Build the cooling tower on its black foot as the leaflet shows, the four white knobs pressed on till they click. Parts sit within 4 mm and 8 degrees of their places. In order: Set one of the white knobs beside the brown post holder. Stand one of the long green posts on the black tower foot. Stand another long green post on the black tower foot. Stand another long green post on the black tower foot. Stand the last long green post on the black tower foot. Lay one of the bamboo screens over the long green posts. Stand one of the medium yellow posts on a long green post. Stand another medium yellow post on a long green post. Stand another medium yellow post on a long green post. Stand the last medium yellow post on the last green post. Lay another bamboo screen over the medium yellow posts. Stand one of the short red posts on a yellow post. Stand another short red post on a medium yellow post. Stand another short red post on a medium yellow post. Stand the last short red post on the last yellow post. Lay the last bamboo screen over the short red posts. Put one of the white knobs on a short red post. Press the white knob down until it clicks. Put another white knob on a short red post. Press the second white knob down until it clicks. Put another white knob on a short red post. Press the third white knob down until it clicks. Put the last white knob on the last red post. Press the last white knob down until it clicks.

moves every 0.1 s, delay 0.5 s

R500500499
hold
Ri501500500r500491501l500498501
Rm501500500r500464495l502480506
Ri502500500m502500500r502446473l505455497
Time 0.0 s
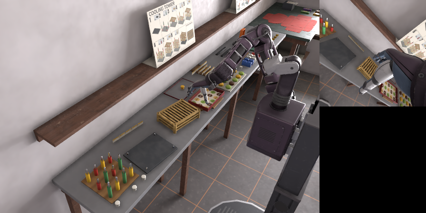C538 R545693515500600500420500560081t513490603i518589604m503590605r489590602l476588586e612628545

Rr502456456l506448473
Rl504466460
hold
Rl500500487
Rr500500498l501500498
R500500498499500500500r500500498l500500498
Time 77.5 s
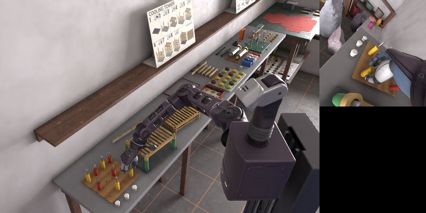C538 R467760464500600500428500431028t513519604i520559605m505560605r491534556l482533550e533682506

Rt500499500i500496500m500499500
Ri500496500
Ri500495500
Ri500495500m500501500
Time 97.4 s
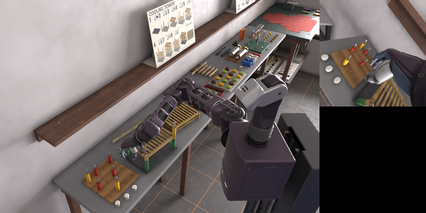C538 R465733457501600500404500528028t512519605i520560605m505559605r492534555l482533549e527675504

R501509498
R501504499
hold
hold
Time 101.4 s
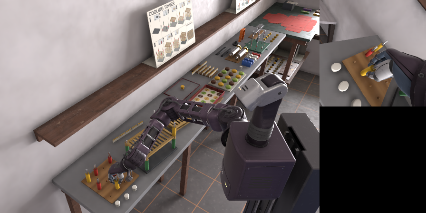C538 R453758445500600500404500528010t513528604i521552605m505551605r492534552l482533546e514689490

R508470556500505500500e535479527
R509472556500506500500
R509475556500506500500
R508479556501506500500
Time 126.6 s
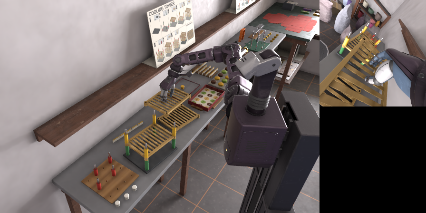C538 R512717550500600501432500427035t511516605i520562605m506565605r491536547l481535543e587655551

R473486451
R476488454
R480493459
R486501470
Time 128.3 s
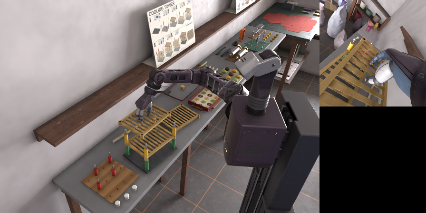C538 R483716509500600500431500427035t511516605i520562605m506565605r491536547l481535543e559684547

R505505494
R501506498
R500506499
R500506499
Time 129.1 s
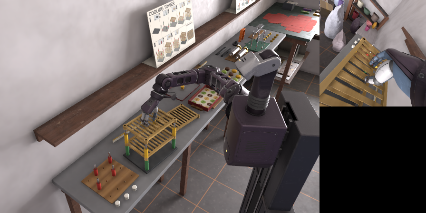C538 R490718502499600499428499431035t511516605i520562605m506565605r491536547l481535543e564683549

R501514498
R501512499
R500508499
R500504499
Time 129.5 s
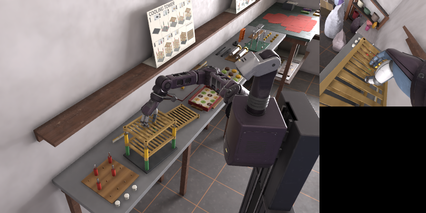C538 R489721502499600499428499431035t511516605i520562605m506565605r491536547l481535543e565683548

hold
R500501499
hold
hold
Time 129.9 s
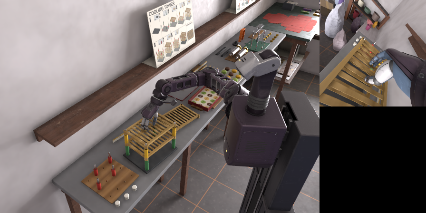C538 R490726502499600499428499431035t511516605i520562605m506565605r491536547l481535543e565685548

Rt504525492i499489497m499487496
Rt503514497i499496499m500493498r501499502l501499503
Rt502500500i500503500m500500499r501498506l501498504
Rt502495500i500505500m500503500r500499504
Rt502494500i500506500
Rt501493500r500500502l500500501
Rt501494500i500502500l500500501
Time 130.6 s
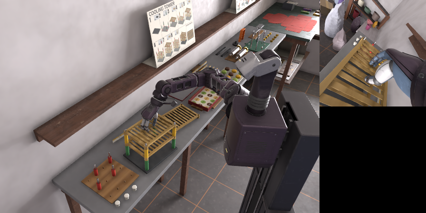C538 R490727502499600499428498431035t511516605i520562605m506565605r491536547l481535543e565685548

Rl500500501
R501495499t501496500r500500502l500500501
R501484499l500500501
R500471499t500499500i500499500l500500501
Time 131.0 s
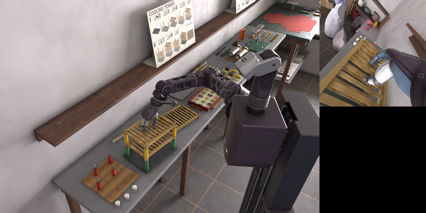C538 R489727502499600499428499431040t512514604i520566605m506567605r492534552l482533547e565685548

R500462499t500502500l500500501
R500462498t499502500l501500501
R500470499
R500481499
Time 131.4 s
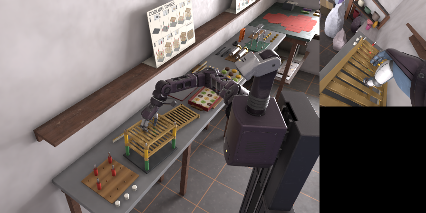C538 R490727502499600499428499431045t513510604i520568605m506568605r492534554l482533548e565685548

hold
hold
hold
hold
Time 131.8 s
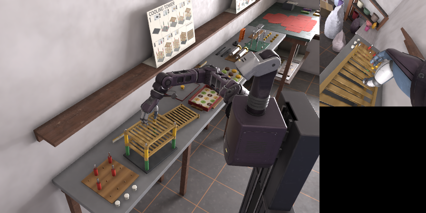C538 R490715502499600499428499431045t513510604i520567605m506568605r492534555l482533549e564682549

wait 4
B501504502
R500500499 B502516509
B504533517
B505546524
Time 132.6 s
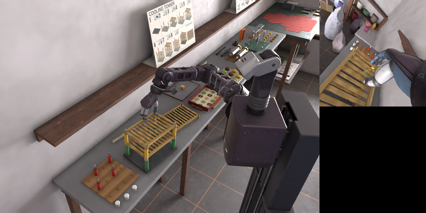C538 R490710502499600499428499431045t512510604i520567605m506568605r492534555l483533550e563681549

R499499492 B506553527
B506551527
B506542522
B504526514
hold
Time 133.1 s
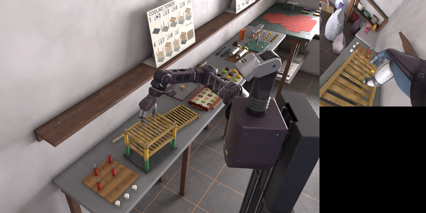C538 R487710495499600498429498429045t512510604i520567605m506568605r492534555l483533550e559681542

hold
hold
hold
hold
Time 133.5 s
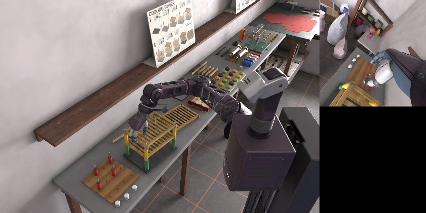C538 R478710464499600499435499424045t512510604i520567605m506568605r492534555l483533550e547681519

hold
hold
hold
R500498500500505500500t500504500i500497500m500496500
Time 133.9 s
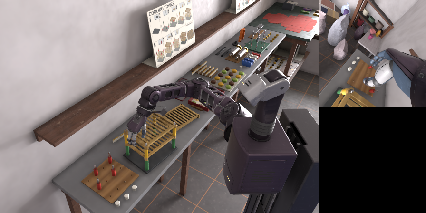C538 R478710463499600499436498424045t512510604i520567605m506568605r492534555l483533550e546681516

R499497499500510500500t500505500i500495500m500495500
R497497500500515500500t500505500m500495500
R494500502500518500500t500504500i500496500m500495500
R488504506500521500500t500504500i500496500
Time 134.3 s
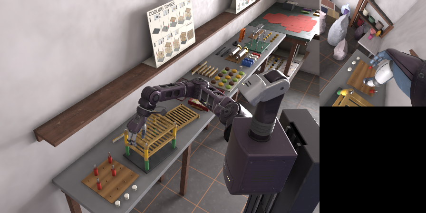C538 R478710462499600499436499423045t512510604i520567605m506568605r492534555l483533550e546681516

R483508509500521500500t500504500
R477513513500521500500m500498500
R473516514500521500500m500499500
R474517514501521500500t500503500i500498500m500498500
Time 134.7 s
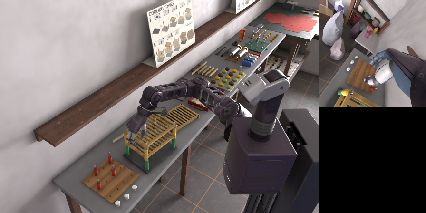C538 R477709463499600499428498431036t512514604i520563605m506563605r492534555l483533550e547680517

R477516511501521500500t500500501i501500500m500501500
R483513508501521500500t500499500m500501500
R488511506500521500500t500499500i500501500m500501500
R491509505500521500500e493505495
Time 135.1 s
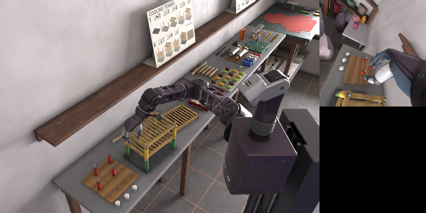C538 R471712466499600499412499453029t513519604i520560605m505560605r492534555l483533550e545682516

R491509504500521500500e492501496
R491508504501522500500e489498495
R491509504501521500500e488497495
R491509504500521500500e488499494
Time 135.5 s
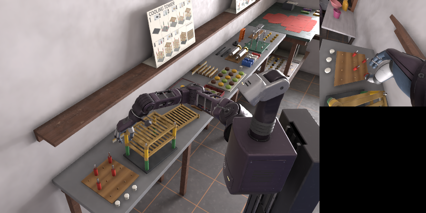C538 R462718471500600499402499479027t513519605i520559605m505560605r492534555l483533550e541687512

R491509504500521500500e487500493
R491509504500521500500e486499492
R490509504501521500500e484493493
R486512507500521500500e481490491
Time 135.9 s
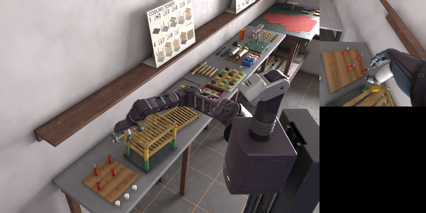C538 R458722473500600499400500507028t513519604i520559605m505560605r492534555l483533550e537688510

R481516510500520500500e479490489
R472526515500517500500e477493485
R467535518501514500500e475500480
R471539516501513500500
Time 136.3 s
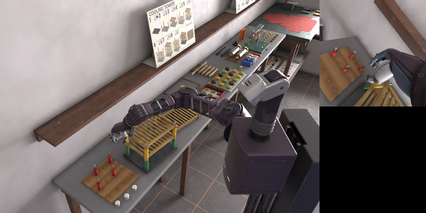C538 R455726475500600499406500534028t513519604i520559605m505560605r492534555l483533550e532688508

R481538510500512500500
R491531504500510501500
R497523501500507501500
R500513499
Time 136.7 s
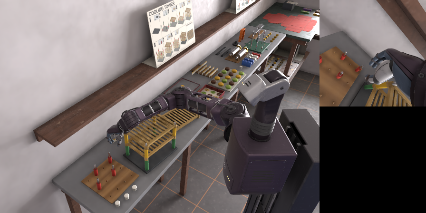C538 R449731478500600499416500555028t513519604i520559605m505560605r492534555l483533550e524685504

R501507499500502500500
hold
hold
hold
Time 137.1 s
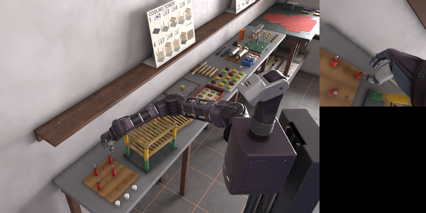C538 R439746484500600500428501569028t513519604i520559605m505560605r492534555l483533550e517689496

hold
hold
hold
R502499500
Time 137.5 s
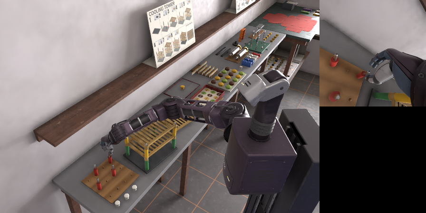C538 R438750484500600500431500572028t513519604i520559605m505560605r492534555l483533550e517691494

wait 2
R501499499
hold
R501501499
R501509500
R501518501
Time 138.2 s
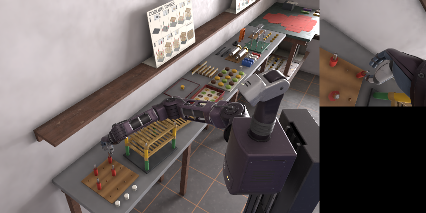C538 R439750485500600500431500572028t513519604i520559605m505560605r492534555l483533550e517691494

R501524501
R500525500
R501522500
R501518499
R501511499
hold
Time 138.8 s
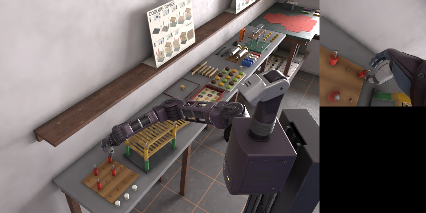C538 R439755485500600500431500572028t513519604i520559605m505560605r492534555l483533550e517693493

hold
Rt500505500i500496500m500495500
hold
Rt500505500i500496500m500495500
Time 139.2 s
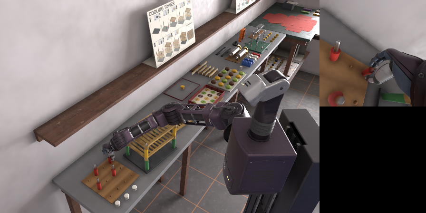C538 R439763485500600500431500572028t513519604i520559605m505560605r492534555l483533550e517697490

Rt500504500i500495500m500495500
Rt500504500m500495500
Rt500504500i500495500m500495500
Rt500499500i500495500m500495500
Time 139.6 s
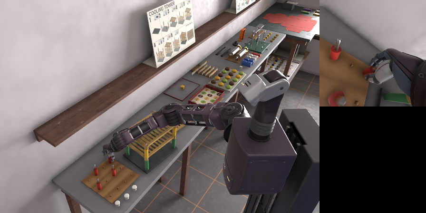C538 R439764485500600500431500572024t513521604i520558605m505558605r492534555l483533550e516697490

Rt500503499i500499499m500499499
Rt501508498i500498499m500498498r500500499l500500499
Rt501514496i499498499m499497498r500500497l500500498
R501498499t501514496i499496499m499495498
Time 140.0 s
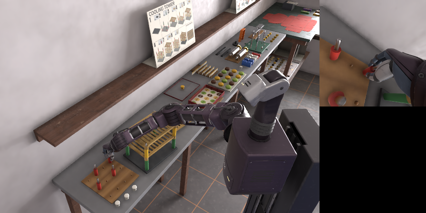C538 R439763485500600500431500572015t513525605i520553605m505552605r492534555l483533550e516697490

R501492499t501512496i499494498m499494498l501500498
R501485499i499493498r500500498l501500498e500490506
R502475499500496500500t501510497r500500498
R504467499500492500500r500500498l500500498
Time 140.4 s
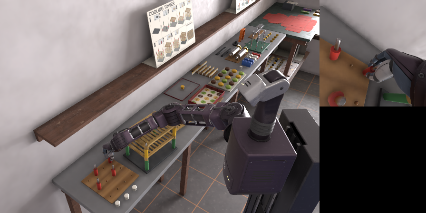C538 R439763485500600500431500572013t513526604i520552605m506551605r492534555l482533549e516697490

R510455498500488500500
R517447496500486500500r500500498l500500498
R523442495500486500500
R527443495500486500500
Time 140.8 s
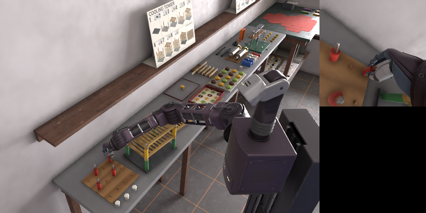C538 R439760485500600500431500572011t513528604i520552605m505550605r492534552l483533547e517696491

R530444498500486500500t500511497r499501498l500501499
R533447503500486500500e531471527
R536454513500488499500
R539461524500491499500
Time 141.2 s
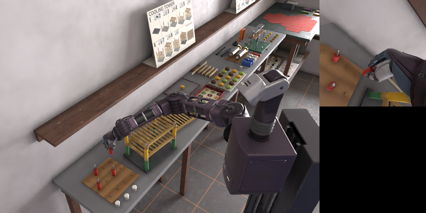C538 R443743485500600500420500560011t513527604i520552605m505550605r492534550l483533545e521688499

R540473536500494499500
R539483543
R538490548500498500500
R537494548
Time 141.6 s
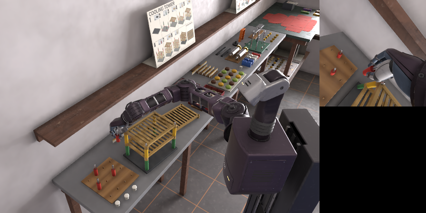C538 R454723485499600500411499545011t512527604i520551605m505550605r491535548l482534543e531678510

R537497549
R537498548
R537499549
R536500546e540486498
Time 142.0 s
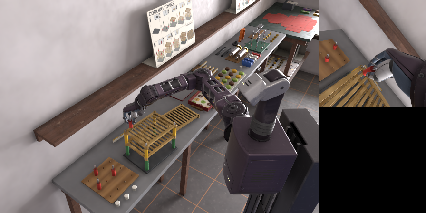C538 R468714499500600500408500539011t512527604i520551605m505550605r491535548l482534543e549670519

R531503538500497499500
R523506528500494499500
R513506517500493500500
R505505507501494500500
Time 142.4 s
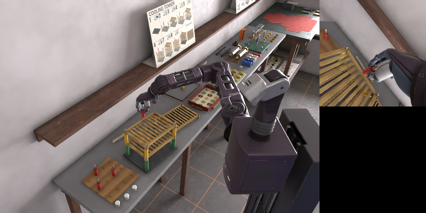C538 R482713518500600500407500538011t512527604i520551605m505550605r491535548l482534543e568662522

R501503500501496500500
R500502498500497500500
hold
hold
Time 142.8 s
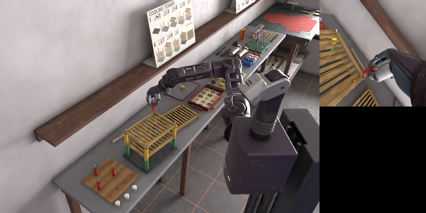C538 R494714532500600500406500533011t512527604i520551605m505550605r491535548l482534543e581658521

hold
hold
hold
R499499498
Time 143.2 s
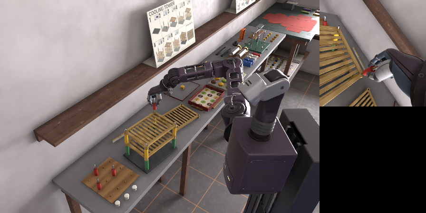C538 R494715533500600500404500528011t512527604i520551605m505550605r491535548l482534543e582657521

R498499498
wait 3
R499502500
R499504500
R499506500
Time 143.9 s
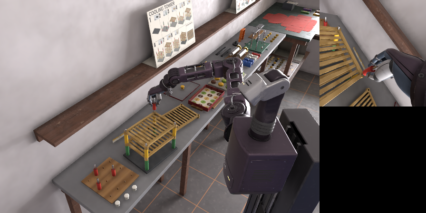C538 R494715532500600500404500528011t512527604i520551605m505550605r491535548l482534543e582657521

R500506500
R500506499
R500507499
R500509499
R500509499
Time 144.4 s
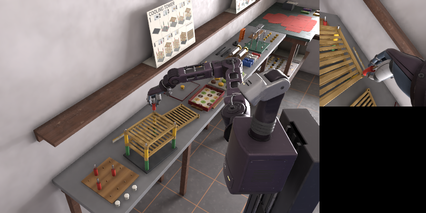C538 R494716533500600500404500528011t512527604i520551605m505550605r491535548l482534543e581657521

R500506499
hold
hold
Rt501509497i499495498m500496498r500501499l500501500
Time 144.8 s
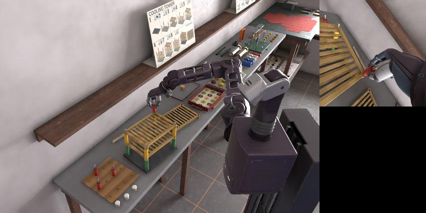C538 R494719533500600500404500528011t512527604i520551605m505550605r491535548l482534543e581658521

Rt500503499i500498499m500499499r500501500
Rt500499500i500501500m500501500r500499500l500499500
Rt500497500i500504500m500503500r500499500l500499500
Rt500496500i500505500m500504500
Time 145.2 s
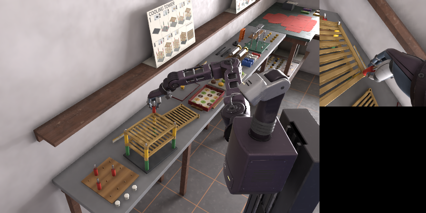C538 R494721533500600500404500528011t512527604i520551605m505550605r491535548l482534543e580658521

hold
Ri500502500m500503500r500500501l501500501
Rr500499503l501499503
R500497498t501497500i500503500m501505500r500500506
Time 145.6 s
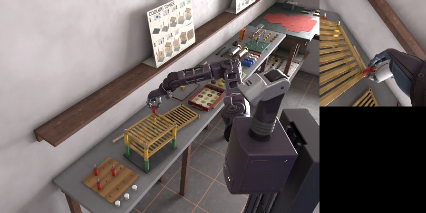C538 R494721533500600500404500528013t512526604i520552605m505551605r491535548l482534543e580658521

R499486498500501500500r500500505l500499505
R497473496
R491462486500503500500r500500502
R483461474500505500500r500500502
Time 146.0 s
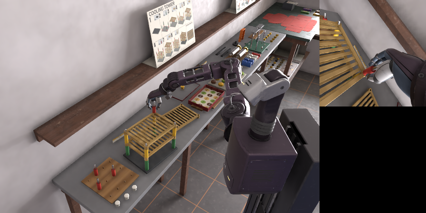C538 R494721533500600500404500528021t512522604i520556605m505555605r492534548l482534544e580658521

R474475461500506500500l500500501
R467495454500506500500
R464512450500506499500
R464518450500506500500
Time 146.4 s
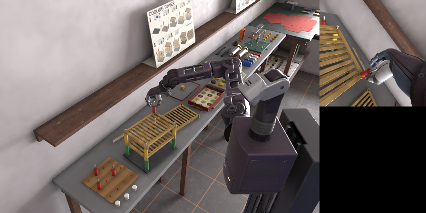C538 R493715532500600500404500529027t513520604i520559605m505559605r492534554l482532549e581657521

R466520450500506500500
R466520449500507500500
R466521449500507500500
R466521450500507500500e446523482
